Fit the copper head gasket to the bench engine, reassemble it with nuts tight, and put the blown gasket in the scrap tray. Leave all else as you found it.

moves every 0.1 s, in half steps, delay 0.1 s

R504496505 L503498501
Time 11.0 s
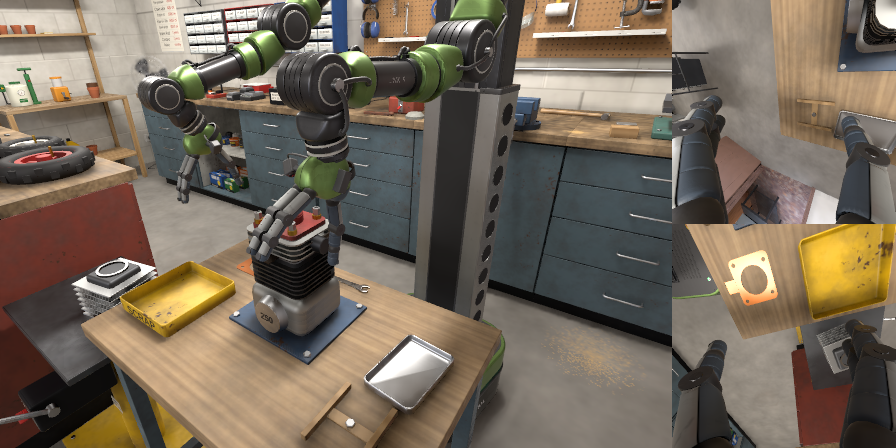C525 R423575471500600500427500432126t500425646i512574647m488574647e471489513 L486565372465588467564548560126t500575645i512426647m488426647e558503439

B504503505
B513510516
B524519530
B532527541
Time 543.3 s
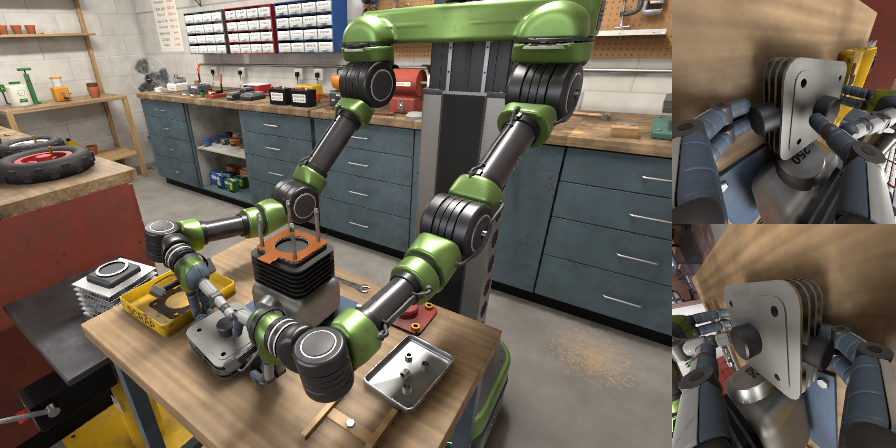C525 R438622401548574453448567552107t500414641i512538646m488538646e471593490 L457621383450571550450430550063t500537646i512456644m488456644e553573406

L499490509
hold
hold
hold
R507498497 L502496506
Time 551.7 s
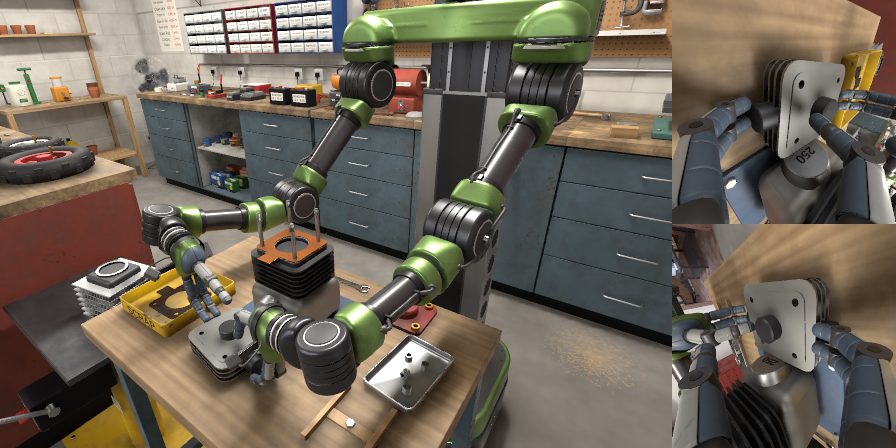C525 R438613401546574451448567553108t500414641i512539646m488539646e471593491 L458620381450575544450434555064t500537646i512456649m488456647e555577408

R514508492i500488501 L498494516491500519500
Ri500488500m500488500 L496494517491502519500
L496494517492502516500
L495496515493502514500
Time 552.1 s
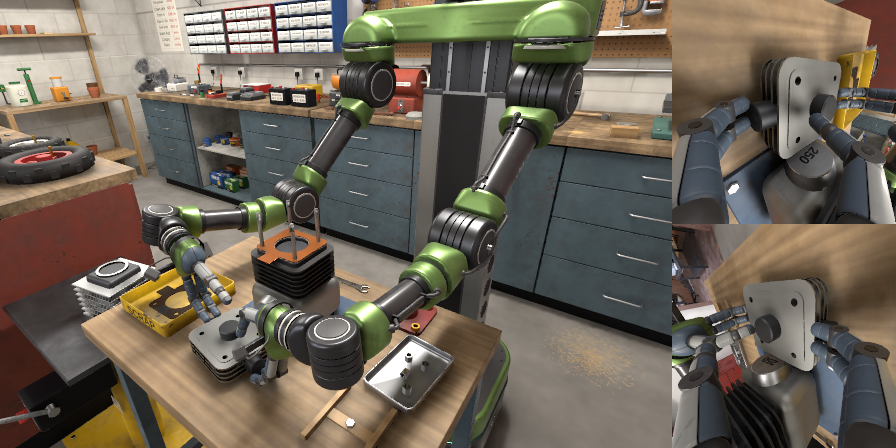C525 R437613402546574452448567553106t500414641i512537647m488537647e471593491 L459620381444573539455434560065t500537646i512454649m488455647e559583411

L494496516
hold
hold
L493496514502502506500
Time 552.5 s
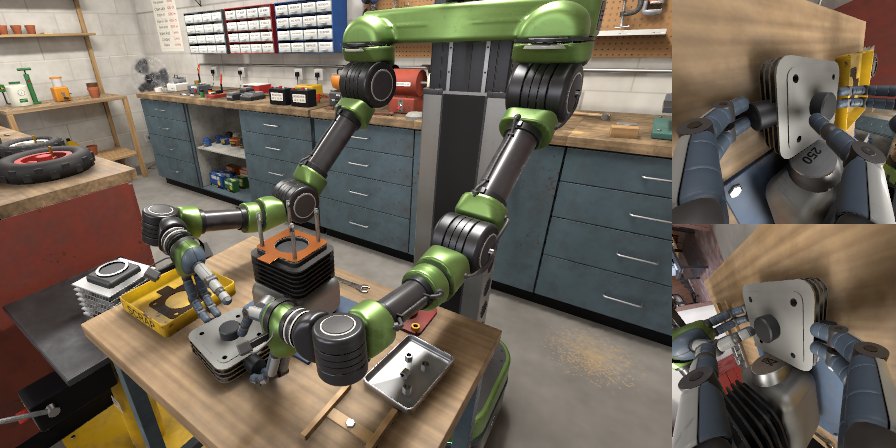C525 R437613402546574451449567553105t500414641i512537647m488537647e471593491 L459620381441573535457435563065t500537646i512454649m488455647e560586412

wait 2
R514506492 L494496511505502502500i500514500
R512506493 L497498508508502499500i500513501
R511506495496500495500 L498500505510502498500i500512501
L499502503511502495500i500511501
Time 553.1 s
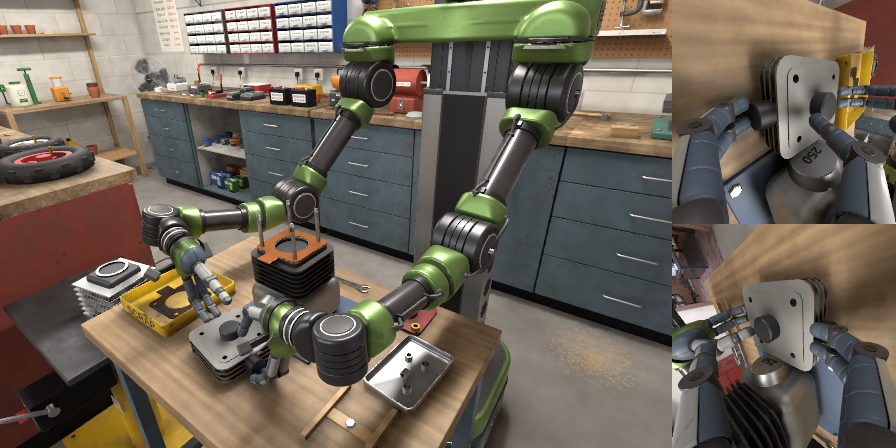C525 R437613402546574451449567553105t500414641i512536647m488536647e471593491 L459620381442573536457435562065t500537646i512454649m488455647e560585412

R509504496 L501502502511502495500
R507504497 L503504501512502493500
R507502497 L504504498512500493500
R506502498 L506504498512500493500
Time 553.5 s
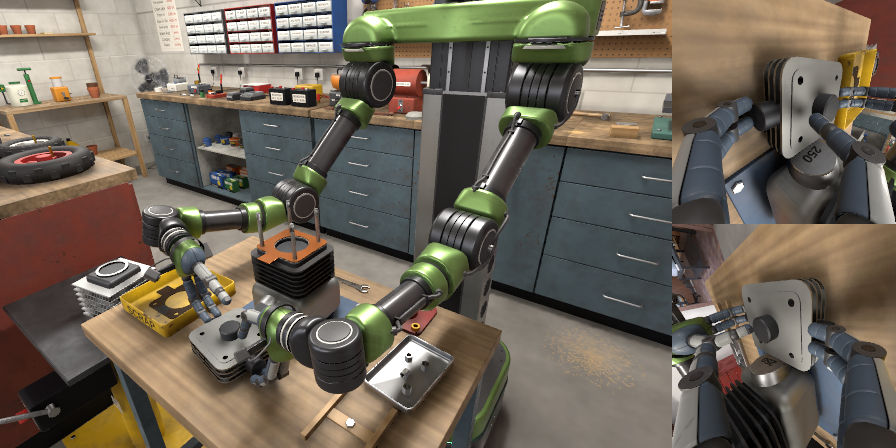C525 R437613402547574451449568553103t500414641i512534647m488534647e471593491 L459621380445573540455433559062t500537646i512457650m488459647e558582409

R506500500i500505499m500504499 L506502493515500489500
R504500500i500508498m500507498 L505500491516500487500m500509500
Ri500510499m500508498 L499492498514500488500i499503501
Ri500508499m500508498 L494484507i499502501m500504501
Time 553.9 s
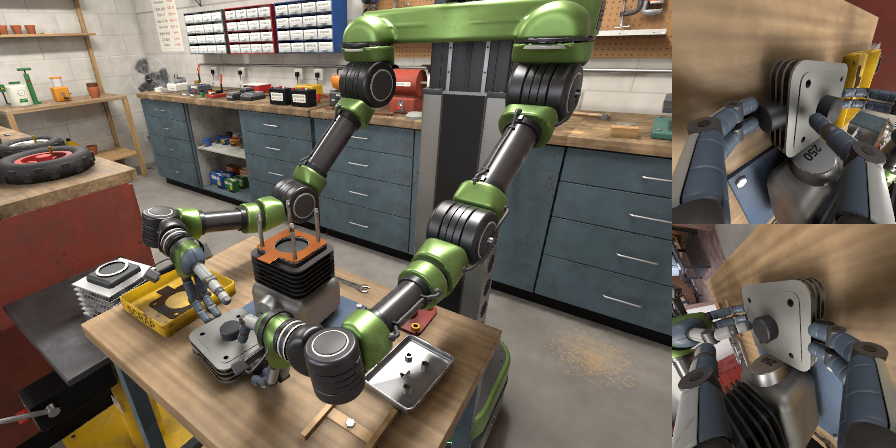C525 R437613402547573451450568553105t500414641i512536646m488536646e471593491 L460622378449573545451432554055t500537646i512464650m488465648e556575406

Ri500504500m500503500 L492478516i500505501m500505501
Ri500501502m500499502 L489476520i500507501m500506500
Ri500497503m500493503 L488474522i500509500m500509499
Ri500493503m500493503 L485476521m500510500
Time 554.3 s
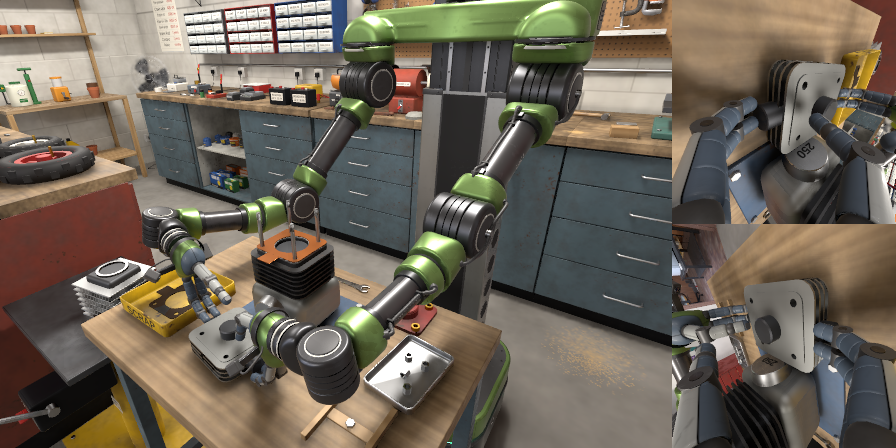C525 R437613402548573450450569552108t500414641i512539646m488540645e471593491 L459620379452574548448432552058t500537646i512461652m488463649e554572405

Ri500492502m500493502 L489480520i501513500
Ri500490501m500490502 Li501514501m500514500
Li502515501
hold
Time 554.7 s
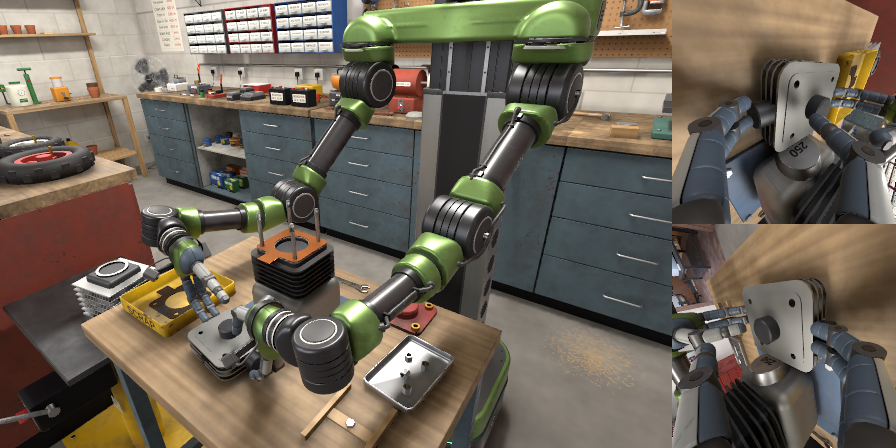C525 R436613402547573451449568553106t500414641i512537648m488538648e470593491 L458618380452574547447433552064t500537646i512454653m488457650e554574406

hold
hold
Lt500499500i500488499m500487500
Li500482497m500483498
L496494510i500482496m500483497
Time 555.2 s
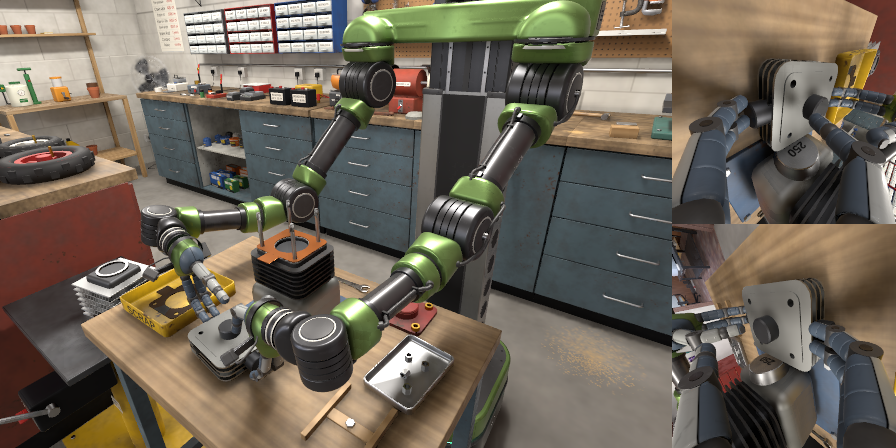C525 R436613403547573451449568553104t500414641i512535649m488536649e470593491 L457617381452574547448433552071t500537646i512447653m488449650e554574406

Ri500505497m500506497 Li500483495m500483496
Rm500507497 Lt500499500i500490497m500485496
Lm500493499
Ri500506497m500505497 Li500496498m500503502
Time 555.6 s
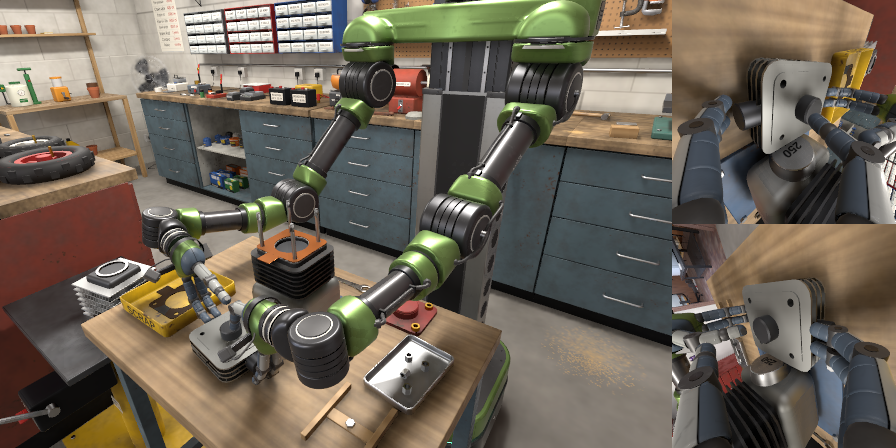C525 R437613402548573450450569552106t500414641i512537646m488538647e471593491 L456616382452573548448432552086t500536646i512434650m488431647e553573407

Ri500504498m500502498 Li500500499m500510504
Ri500502500m500500499 Li500503500m500514504
Li500506502
Li500508503m500502500
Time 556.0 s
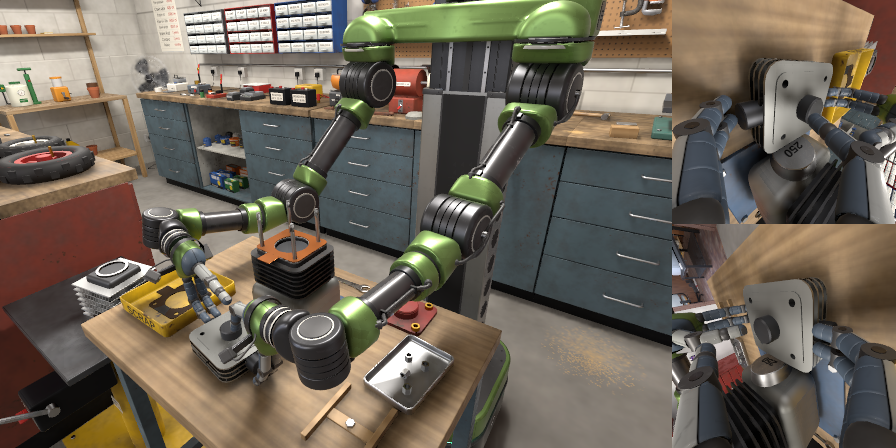C525 R438614402548572450450569552107t500414641i512538644m488539645e471593491 L457617381452573548448432552081t500536646i512435649m488440650e553573406

Ri500495503m500497502 Li500509503m500498499
Ri500493503m500493503 Li500502501m500495498
Li500499500m500494497
Ri500494502m500493503 L505498502i500496499m500497499
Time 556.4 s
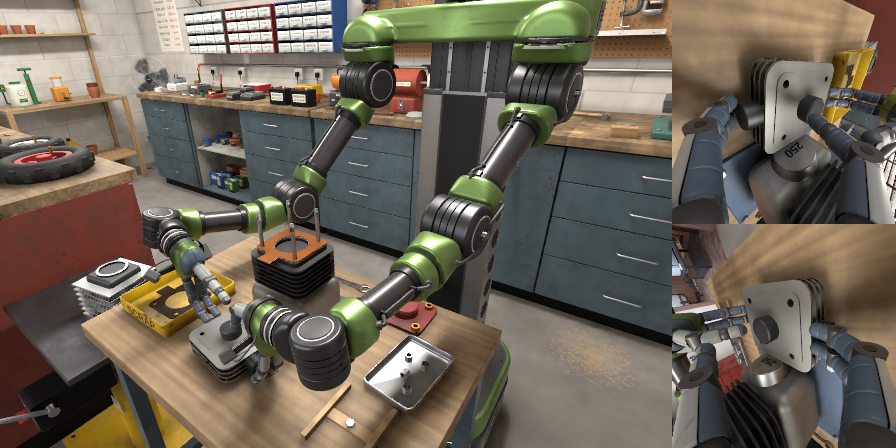C525 R437614402548573450450569552104t500414641i512535647m488536647e471593491 L457617382452573548448432552080t500536646i512439652m488437649e553573406

R504498498500496500500i500497501 L510500502i500496498m500501500
R506500498i500499499m500497500 Li500495498m500502501
Ri500503498m500499498 L509502505
R508500494i500507497m500506497 L504502505i500495498
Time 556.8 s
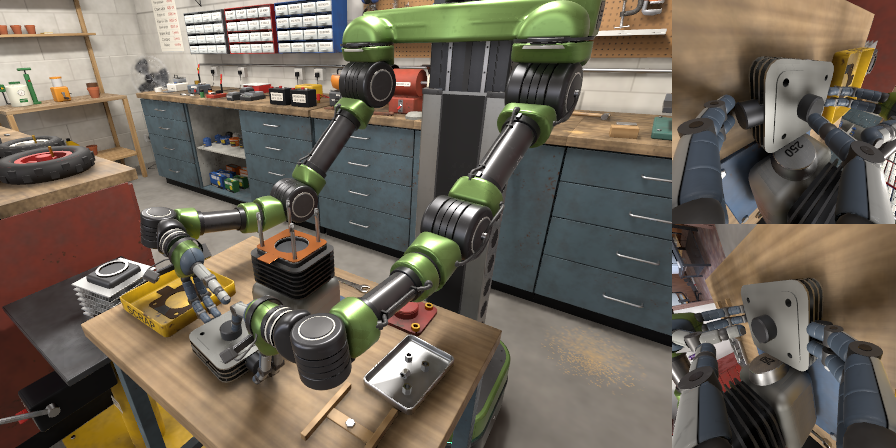C525 R437614402548573451449569552102t500414641i512533648m488534648e470592491 L457617382452573548448432552081t500536646i512438650m488436648e554574407

L501502508
R507500495 L499502509i500495499
R506502498 L498502510i500496500
R507502497 L498504510i500500501
